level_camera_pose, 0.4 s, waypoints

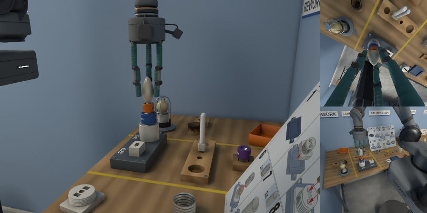R -37 147 714, -1 100 0, 84 1 -54, 43. Camera 326, 0 26 96, 100 2 0
R491537429499600500584501446043

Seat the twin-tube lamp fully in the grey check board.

R492522428499600500581501441043
